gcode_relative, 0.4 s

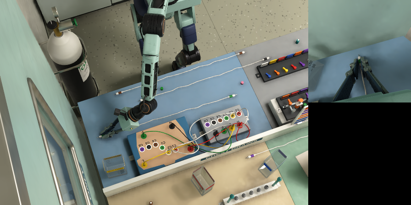R 593 -491 872, 1 -78 -63, -100 -1 0, 10. Base. Camera 1317 -436 2838, -38 10 -92, 31 95 -2

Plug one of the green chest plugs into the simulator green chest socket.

G91 G1 X0.4 Y3.5 Z20.5 A2.2 B-1.6 C-2.0 S5.7
